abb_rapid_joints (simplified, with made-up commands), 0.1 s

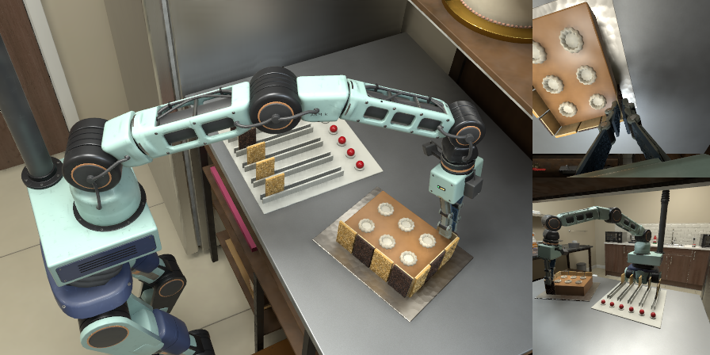R joints 21 64 -5 41 -3 68 -131, 678 -311 90, 5 -16 -99, 95 32 0, 7. Torso joints 386. Base. Camera 6 -821 1140, 27 58 -77, 91 -42 1
MoveAbsJ [21.0,64.2,-5.0,41.4,-3.1,67.9,-130.7], v10, fine, tool0;
g_MoveTo 6.8;
Set_torso [385.9];
Set_base [0.0,0.0,0.0];

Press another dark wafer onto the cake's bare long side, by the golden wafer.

MoveAbsJ [20.8,65.1,-5.2,39.7,-3.4,69.3,-130.5], v80, fine, tool0;
g_MoveTo 16.9;
Set_base [0.0,-0.1,0.0];
